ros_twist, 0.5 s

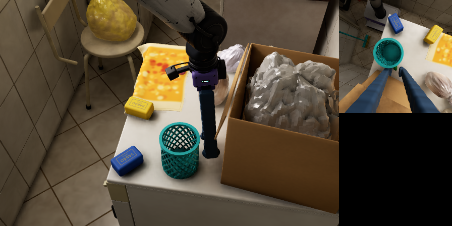R 514 -635 55, 2 -9 -100, 97 22 0, 35. Camera -152 -675 966, 63 15 -76, 18 -98 -4

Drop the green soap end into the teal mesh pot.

twist: {linear: {x: -0.002, y: -0.001, z: -0.018}, angular: {x: 0.00, y: 0.00, z: 0.00}}
gripper: {position: 0.035}
